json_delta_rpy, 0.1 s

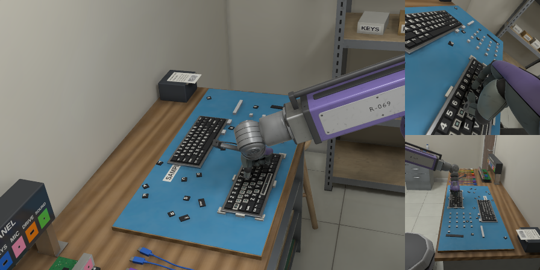R 519 -155 34, 10 -4 -99, -32 -95 0, 0, tips 17 35 105, 19 59 104, 7 33 70, -8 29 65, -17 31 57. Base. Camera 570 942 872, 6 -84 -54, -100 -1 -8

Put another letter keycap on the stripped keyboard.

{"arm": {"position": {"x": -0.1, "y": 0.4, "z": -2.0}}}
